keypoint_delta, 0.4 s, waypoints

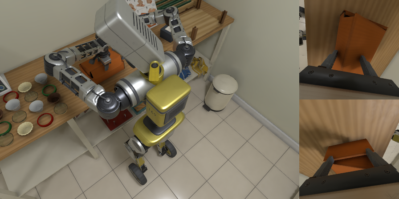R -197 922 979, -27 93 -23, 65 1 -76, 100. L -281 898 852, -19 96 22, -62 -29 72, 69. Base. Camera 1007, 1 84 55, 100 -2 0

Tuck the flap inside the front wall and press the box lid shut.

R500507500499502503506501497 L500507500503501496497499503 B500500500
